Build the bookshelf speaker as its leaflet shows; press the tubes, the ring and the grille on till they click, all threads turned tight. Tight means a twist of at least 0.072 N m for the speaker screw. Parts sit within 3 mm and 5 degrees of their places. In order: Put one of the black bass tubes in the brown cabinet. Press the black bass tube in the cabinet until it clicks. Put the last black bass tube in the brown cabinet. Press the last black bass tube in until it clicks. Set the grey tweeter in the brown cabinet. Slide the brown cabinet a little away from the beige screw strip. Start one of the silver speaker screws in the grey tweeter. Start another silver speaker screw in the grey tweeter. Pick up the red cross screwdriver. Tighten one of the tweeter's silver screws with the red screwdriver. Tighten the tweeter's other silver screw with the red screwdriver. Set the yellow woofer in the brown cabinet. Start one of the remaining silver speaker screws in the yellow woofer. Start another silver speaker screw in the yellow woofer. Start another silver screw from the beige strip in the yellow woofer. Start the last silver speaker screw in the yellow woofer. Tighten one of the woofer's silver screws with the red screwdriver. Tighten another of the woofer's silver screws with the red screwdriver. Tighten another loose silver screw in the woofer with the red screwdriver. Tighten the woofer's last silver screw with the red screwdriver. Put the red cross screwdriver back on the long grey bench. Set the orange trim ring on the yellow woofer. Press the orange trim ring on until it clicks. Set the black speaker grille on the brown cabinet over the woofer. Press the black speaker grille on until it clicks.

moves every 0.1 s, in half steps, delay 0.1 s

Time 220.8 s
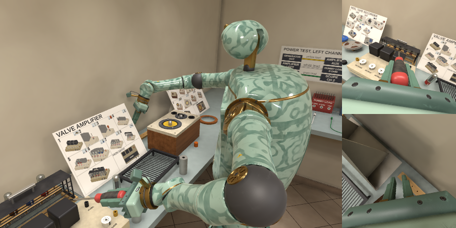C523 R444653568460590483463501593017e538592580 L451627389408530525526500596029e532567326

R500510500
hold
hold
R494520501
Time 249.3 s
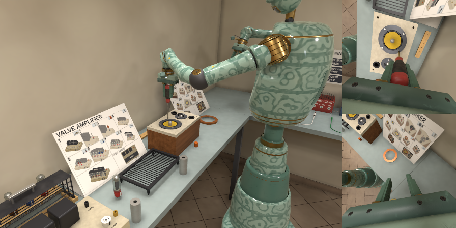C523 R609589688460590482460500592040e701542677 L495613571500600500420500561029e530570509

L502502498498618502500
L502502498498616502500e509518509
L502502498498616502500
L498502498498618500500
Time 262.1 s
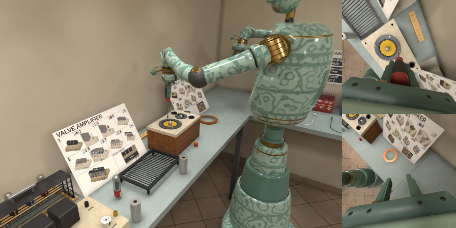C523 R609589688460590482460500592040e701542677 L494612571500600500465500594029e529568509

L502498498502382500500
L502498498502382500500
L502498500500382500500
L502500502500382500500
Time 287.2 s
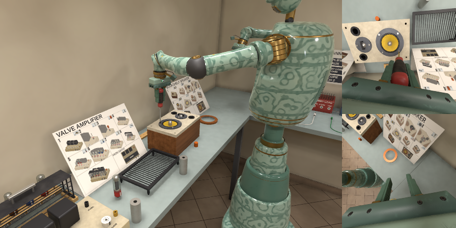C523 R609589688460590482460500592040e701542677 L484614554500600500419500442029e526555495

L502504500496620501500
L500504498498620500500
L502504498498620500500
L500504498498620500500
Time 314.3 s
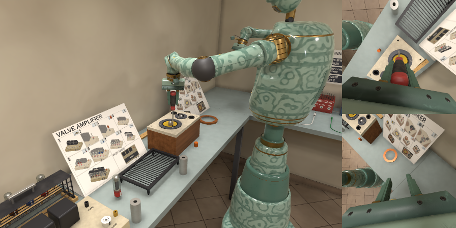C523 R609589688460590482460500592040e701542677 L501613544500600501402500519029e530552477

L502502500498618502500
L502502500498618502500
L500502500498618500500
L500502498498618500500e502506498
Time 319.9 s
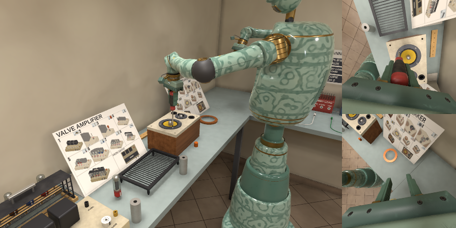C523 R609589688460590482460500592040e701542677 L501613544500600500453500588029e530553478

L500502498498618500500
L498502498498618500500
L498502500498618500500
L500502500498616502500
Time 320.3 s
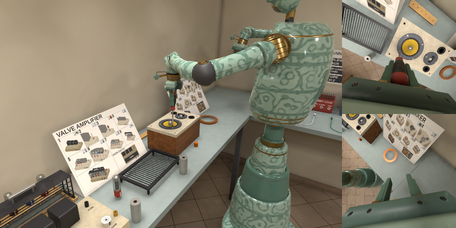C523 R609589688460590482460500592040e701542677 L501614543501600501539499592029e530556477

L502502500498606502500
L502500498500588502500
L498496498500552500500
L500490498500510500500
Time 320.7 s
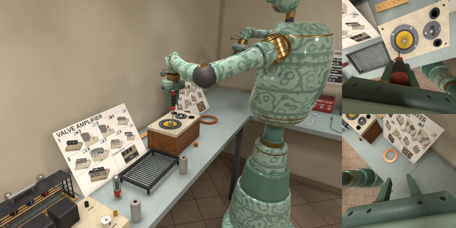C523 R609589688460590482460500592040e701542677 L501614543500600500592500538029e531559478

L500490498500460500500
L502494500500418500500
L502496500500396500500e496480499
L500498502500388500500
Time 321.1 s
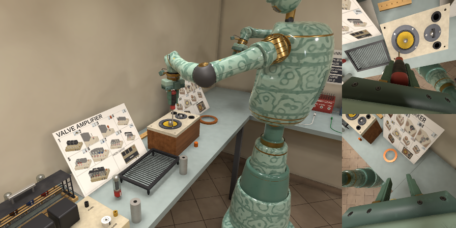C523 R609589688460590482460500592040e701542677 L501612543500600500581500559029e531557478

L500498500502382500500
L502500500502382500500
L502498498502382500500
L500498500500382498500
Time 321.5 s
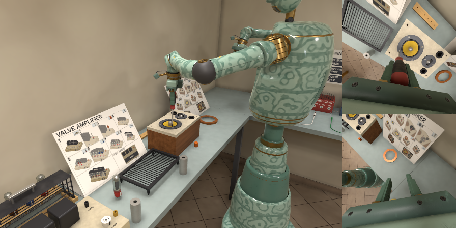C523 R609589688460590482460500592040e701542677 L501612543500600500507500600029e530554477

L500498502500382498500
L500498502500382500500
L502500500500382500500
L502498498502382500500
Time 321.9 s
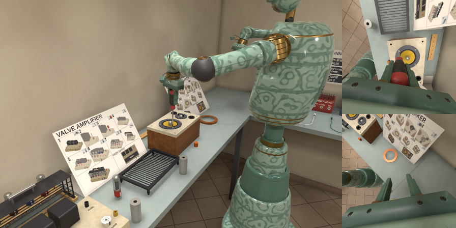C523 R609589688460590482460500592040e701542677 L501612544500600500427500569029e529552478

L502498498502382500500
L500498500500382500500
L498500502500382498500
L500500500502382500500
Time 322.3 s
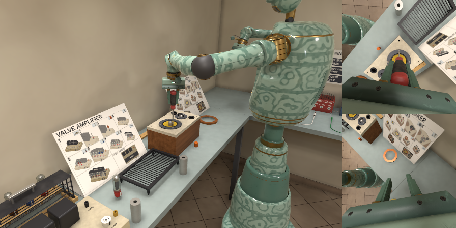C523 R609589688460590482460500592040e701542677 L501612543500600500401500486029e529549478

L502498498502380500500
L502496498502380500500
L500498500500382500500e496480503
L500500502500386500500
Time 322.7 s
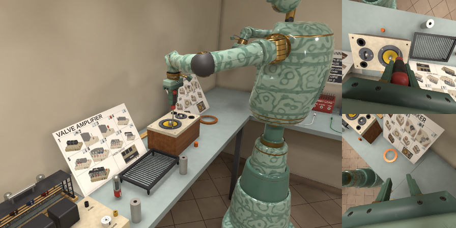C523 R609589688460590482460500592040e701542677 L501612543500600500449500414029e529547478

L500498500502396500500
L500498498502412500500
L501500496502450500500
L502498500500482500500
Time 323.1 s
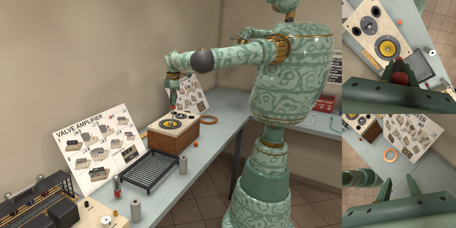C523 R609589688460590482460500592040e701542677 L501612544500600500523500403029e528544478

hold
hold
L500506500
L500512500500508500500
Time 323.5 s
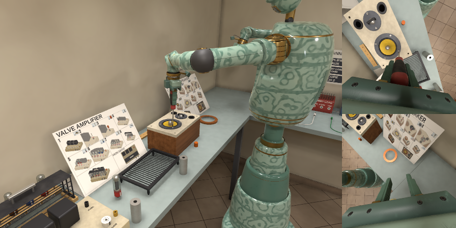C523 R609589688460590482460500592040e701542677 L501612544500600500531500405029e528544478

L500510500500542500500
L500502498500580500500
L500502498500606500500
L500502500498616500500
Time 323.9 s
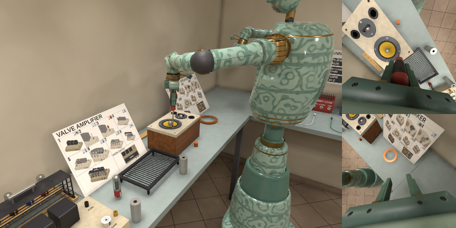C523 R609589688460590482460500592040e701542677 L501614544500600500501500400029e528546478

L500502502498618500500
L500502498500618500500
L500502498500620500500
L502502498500620502500
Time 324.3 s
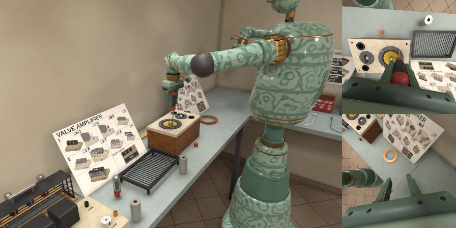C523 R609589688460590482460500592040e701542677 L501614544500600500424500435029e529548478

L502502500498618502500
L500502500498618500500
L500502500498618500500
L501502496500620502500e502506498
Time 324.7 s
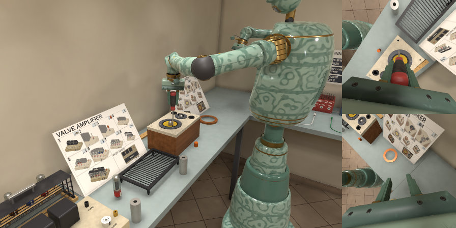C523 R609589688460590482460500592040e701542677 L501614544500600500402500518029e529551478

L501502496500620502500
L500502500498618500500
L498502498498618500500
L502502498498618502500
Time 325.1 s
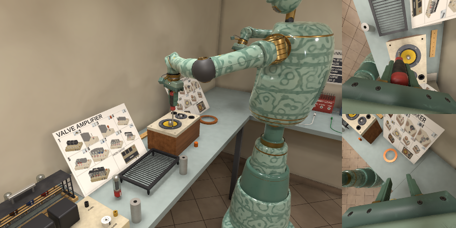C523 R609589688460590482460500592040e701542677 L501614544500600501453500588029e530553477

L502502500498618502500
L500502498498618502500
L498502500498618500500
L498502500498616500500
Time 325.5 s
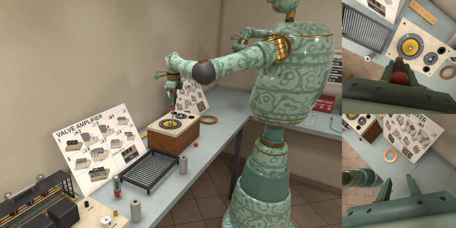C523 R609589688460590482460500592040e701542677 L501614544500600500539500592029e530555477

L499502496500606502500
L500502498500588502500
L498496498500550500500
L498490500498510500500
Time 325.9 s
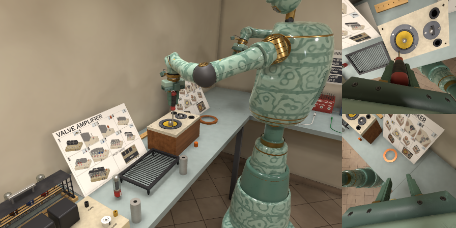C523 R609589688460590482460500592040e701542677 L501614543500600501592500538029e531558477

L498490498500460500500
L502494500500420500500
L502496500500396500500
L500498502500386500500
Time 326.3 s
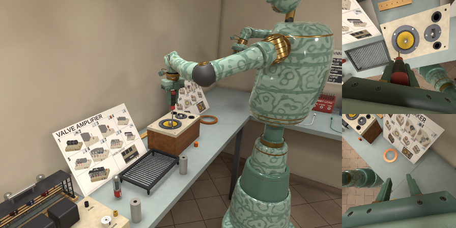C523 R609589688460590482460500592040e701542677 L501613543500600500581500559029e530557478

L502500500502382500500
L502498498502384500500
L502498500500382500500
L504498499500382500500e496482503
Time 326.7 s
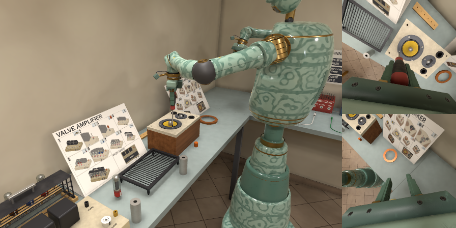C523 R609589688460590482460500592040e701542677 L501612543500600501507499600029e530554477

L502500502500382500500
L500498500502382500500
L498498500502382498500
L500498498502382498500
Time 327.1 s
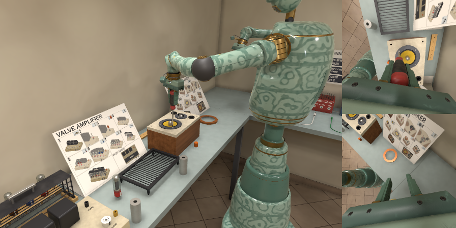C523 R609589688460590482460500592040e701541677 L501612544500600500427500569029e529551477

L502500502500380500500
L502498500500382500500
L500498498502384500500
L500500498502382500500
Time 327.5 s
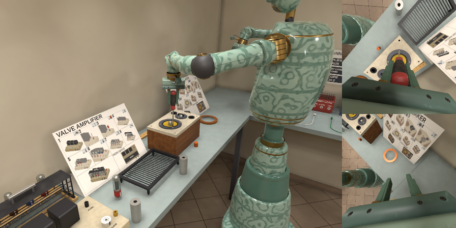C523 R609589688460590482460500592040e701541677 L501612544500600500401500486029e529549478

L500498502500380500500
L498498502500382498500
L502498500502382500500e498484500
L502498498502384500500
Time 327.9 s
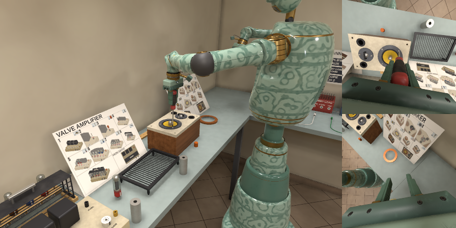C523 R609589688460590482460500592040e701541677 L501612544500600500448500415029e529547478

L500498498502394500500
L500498498502412500500
L500500500500450500500
L502500500500482500500
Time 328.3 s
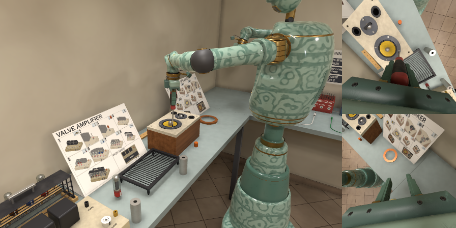C523 R609589688460590482460500592040e701542677 L501612543500600500523500403029e528544478

L502498500
hold
L500500500
L500506500
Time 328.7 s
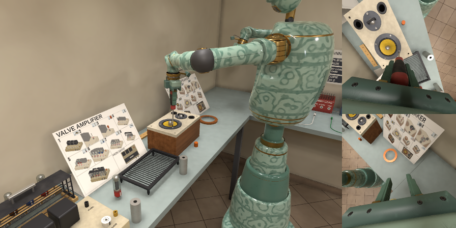C523 R609589688460590482460500592040e701542677 L501612544500600500531500405029e528544478

L500510498500506500500
L500508498500542500500
L500502500498582500500
L498502500498604500500
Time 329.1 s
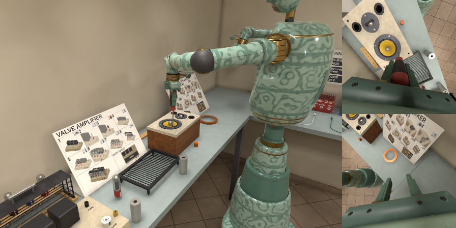C523 R609589688460590482460500592040e701541677 L501614544500600501518501402029e528545478

L500502500498614500500
L502502498500618502500
L502502498500618502500
L500502500498618500500e502506498
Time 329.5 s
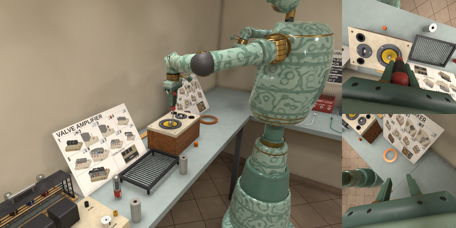C523 R609589688460590482460500592040e701541677 L501614544500600500440500420029e529547478

L500502500498618500500
L502502500498620502500
L502502500498620502500
L500502500498618500500
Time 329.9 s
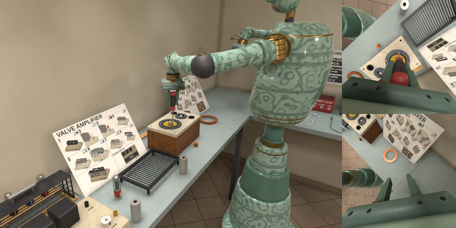C523 R609589688460590482460500592040e701542677 L501614544500600500400500496029e529549478

L500502498498618500500
L499502496500620500500
L501502496500618502500
L502502498498618502500
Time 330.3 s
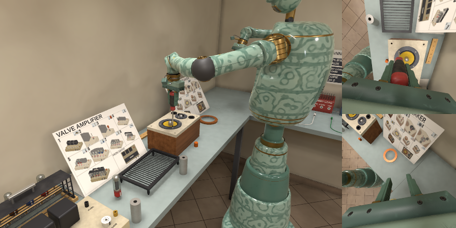C523 R609589688460590482460500592040e701542677 L501614544500600500434500576029e530552478

L502502498498618502500
L498502498498618500500
L498502498498618500500
L500502498498618502500e500506502
